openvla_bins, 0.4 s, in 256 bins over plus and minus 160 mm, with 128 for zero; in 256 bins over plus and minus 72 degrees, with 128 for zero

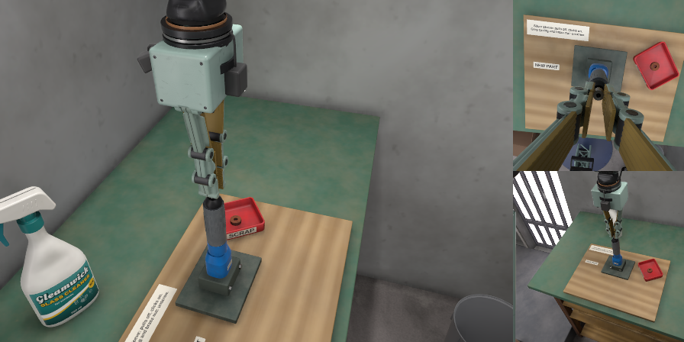R -74 15 680, 0 79 62, 33 -59 74, 14. Camera 727, 0 -78 -62

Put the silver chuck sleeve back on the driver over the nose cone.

128 135 133 128 128 128 0
